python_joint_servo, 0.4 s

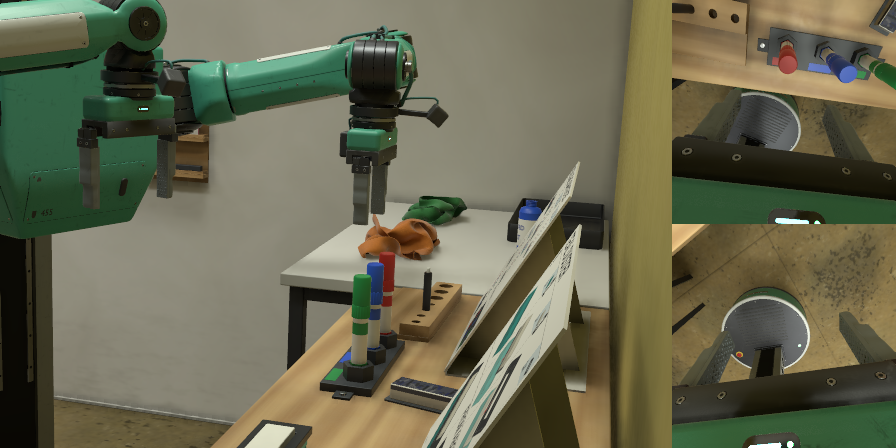R joints 106 50 -86 122 -73 98 -107, 458 -202 255, 0 0 -100, 0 -100 0, 110. L joints 105 33 -98 96 103 -90 81, 598 131 211, 0 0 -100, 32 -95 0, 85. Torso joints 531. Base. Camera 1360 -1026 453, -57 80 -19, 81 58 4
right.servo_j([1.851, 0.880, -1.504, 2.128, -1.268, 1.713, -1.866])
right.gripper.move(0.110)
left.servo_j([1.841, 0.574, -1.703, 1.680, 1.791, -1.563, 1.421])
left.gripper.move(0.085)
torso.move(0.531)
base.move(0.000, 0.000, 0.000)

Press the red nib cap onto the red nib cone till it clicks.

right.servo_j([1.851, 0.879, -1.504, 2.126, -1.268, 1.713, -1.867])
left.servo_j([1.858, 0.585, -1.677, 1.788, 1.814, -1.576, 1.521])
